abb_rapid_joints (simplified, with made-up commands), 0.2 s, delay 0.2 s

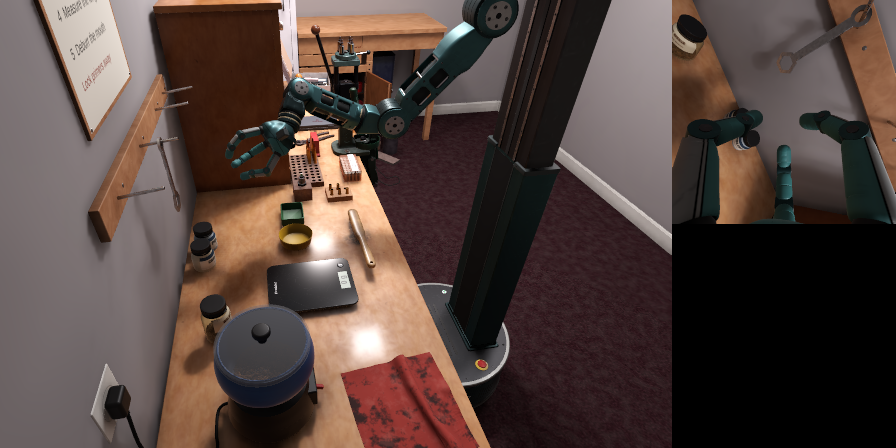R joints 4 34 81 49 -87 25, 717 97 282, 87 32 -37, 47 -76 45, 48, tips 0 -37 152, 26 15 151, -26 15 151. Torso joints 811. Camera 635 1041 796, -14 -78 -61, -99 17 0
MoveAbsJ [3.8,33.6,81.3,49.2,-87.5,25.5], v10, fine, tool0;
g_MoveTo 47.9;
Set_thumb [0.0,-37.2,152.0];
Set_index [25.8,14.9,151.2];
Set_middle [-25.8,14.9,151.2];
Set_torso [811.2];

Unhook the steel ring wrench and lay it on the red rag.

MoveAbsJ [-8.2,28.1,87.5,51.5,-55.6,37.3], v300, fine, tool0;
g_MoveTo 54.2;
Set_thumb [0.0,-34.8,152.8];
Set_index [31.0,17.3,152.6];
Set_middle [-31.0,17.3,152.6];
